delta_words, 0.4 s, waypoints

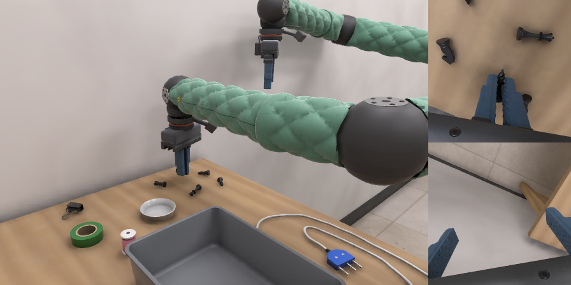R 166 169 1006, 0 100 0, -22 0 -98, 110. L -84 373 811, 0 100 0, -55 0 -84, 9. Camera 413, 0 34 94, 100 0 0

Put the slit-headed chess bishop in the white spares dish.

R right 0 tipaway 0 L left 24 up 32 near 81 tipaway 0 close 9
